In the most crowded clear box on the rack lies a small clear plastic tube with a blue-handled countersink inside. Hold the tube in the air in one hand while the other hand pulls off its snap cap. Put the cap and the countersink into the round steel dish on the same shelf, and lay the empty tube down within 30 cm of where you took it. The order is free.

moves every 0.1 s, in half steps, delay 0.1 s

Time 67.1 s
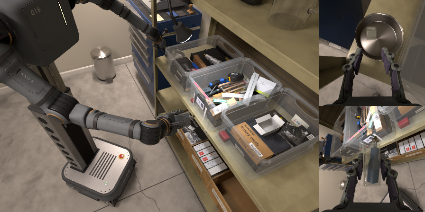C548 R522664379552552568522569431033e415634365 L513704561541583538574494432042e428603536

R381508527499484495500 L352516381461436535500
R381510527498482496500 L359504373463426538500
R381510527498482496500 L375490362466424538500
R381510527499482495500 L391478351468426537500
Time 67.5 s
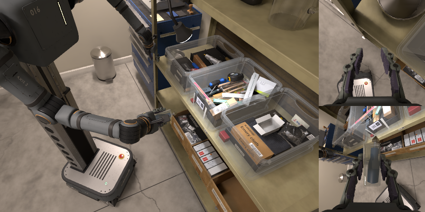C548 R503665383548551571530567432033e400641370 L491708542518595527591495459042e429592541

R381508527500484496500 L408464342470432534500
R380508528499484495500 L419454337471436532500
R380508528498484496500 L430444334471440529500
R380510528498484496500 L438440332471442529500
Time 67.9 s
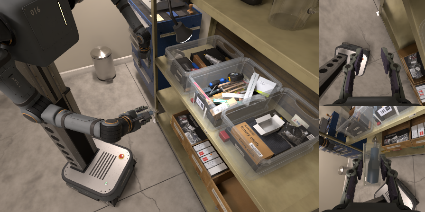C548 R484667387543551574537565434033e384644374 L476704518492599513600508497042e433588541

R381510527498482496500 L444434333471444529500
R383510528499484495500 L448430334471442529500
R386508527499484495500 L450424335468442530500
R391508526500484496500 L452420336468440530500
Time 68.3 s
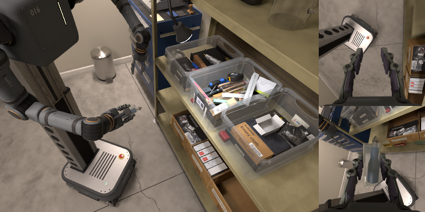C548 R466669391538552577544562436033e369643378 L467694492476597493594525525042e434589541

R399508524499486497500 L454416337467440532500
R409508520499486497500 L458414337466440533500
R420506517499488497500 L462410337463438534500
R429504513499490497500 L462408337461438537500
